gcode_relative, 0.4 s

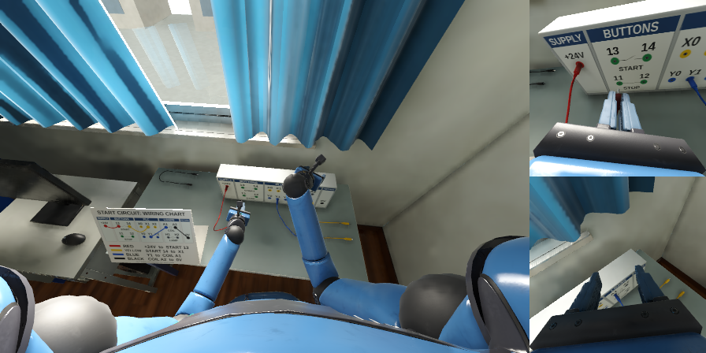R 552 -228 366, 64 -52 -57, -64 -77 -1, 60. L 555 92 130, 87 -4 -50, -21 -93 -30, 11. Base. Camera 105 -4 940, 61 -3 -79, -5 -100 0

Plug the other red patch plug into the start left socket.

T2 G91 G1 X39.1 Y-1.5 Z13.4 A-1.5 B2.9 C3.9 S0.0
